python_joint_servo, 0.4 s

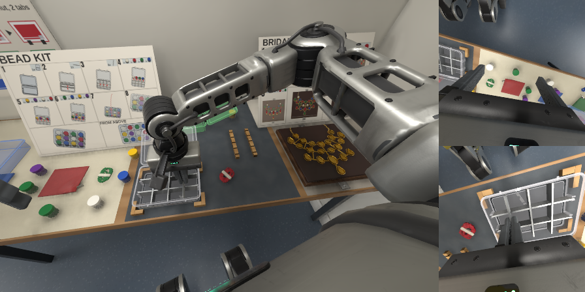R joints 91 20 -104 109 -93 77 -75, 358 -29 38, 0 0 -100, 27 96 0, 2. L joints 125 70 -116 123 -76 90 -140, 350 283 172, 0 0 -100, 19 98 0, 110. Torso joints 309. Base. Head -23 49. Camera 112 -31 429, 61 -26 -75, -39 -92 0
right.servo_j([1.596, 0.357, -1.820, 1.911, -1.625, 1.340, -1.312])
right.gripper.move(0.002)
left.servo_j([2.189, 1.215, -2.021, 2.151, -1.324, 1.571, -2.449])
left.gripper.move(0.110)
torso.move(0.309)
base.move(0.000, 0.000, 0.000)
head.move(-0.404, 0.849)

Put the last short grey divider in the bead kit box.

right.servo_j([1.577, 0.353, -1.835, 1.903, -1.649, 1.325, -1.310])
right.gripper.move(0.000)
